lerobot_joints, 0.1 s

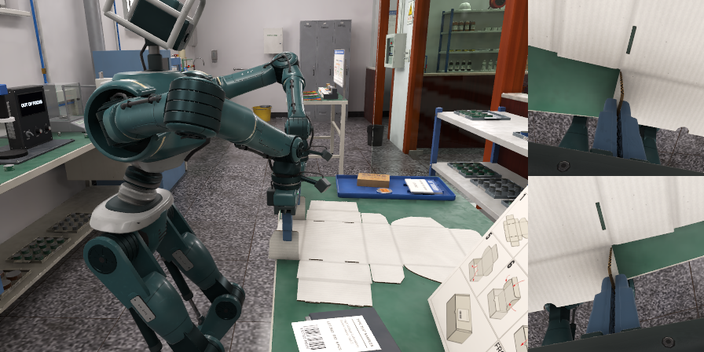R joints 106 42 -122 116 -88 65 -111, 399 -168 67, 1 1 -100, 2 -100 -1, 2. L joints 110 20 -125 109 101 -58 81, 394 69 66, -1 -1 -100, 2 -100 1, 2. Torso joints 363. Base. Camera 509 -1020 478, -18 94 -30, 98 18 -2
{"right_j1.pos": 106.2, "right_j2.pos": 41.5, "right_j3.pos": -121.9, "right_j4.pos": 115.8, "right_j5.pos": -88.0, "right_j6.pos": 65.4, "right_j7.pos": -110.7, "right_grip.pos": 2, "left_j1.pos": 109.5, "left_j2.pos": 20.3, "left_j3.pos": -124.7, "left_j4.pos": 109.0, "left_j5.pos": 101.1, "left_j6.pos": -58.3, "left_j7.pos": 80.7, "left_grip.pos": 2, "t1.pos": 363.1, "forward.pos": 0.0, "left.pos": 0.0, "turn_left.pos": 0.0}

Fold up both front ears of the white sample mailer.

{"right_j1.pos": 106.5, "right_j2.pos": 42.2, "right_j3.pos": -122.2, "right_j4.pos": 118.4, "right_j5.pos": -88.7, "right_j6.pos": 65.9, "right_j7.pos": -109.1, "right_grip.pos": 0, "left_j1.pos": 110.2, "left_j2.pos": 20.4, "left_j3.pos": -125.1, "left_j4.pos": 112.3, "left_j5.pos": 99.8, "left_j6.pos": -58.1, "left_j7.pos": 84.5, "left_grip.pos": 0, "t1.pos": 362.8, "forward.pos": -0.1, "left.pos": -0.1, "turn_left.pos": 0.0}
